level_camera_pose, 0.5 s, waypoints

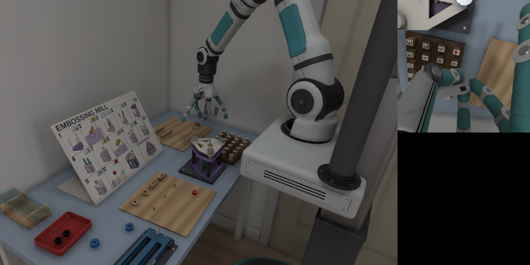R 47 492 1099, 0 100 1, -30 -1 95, 12, tips 0 -14 146, 100 -33 140, 8 11 146, -8 11 147, -89 -29 145. Base. Camera 686, 2 46 89, 100 -5 0
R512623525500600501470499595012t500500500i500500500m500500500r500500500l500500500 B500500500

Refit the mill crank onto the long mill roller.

R518621491500600500511500599000t500514491m491489492r508488492
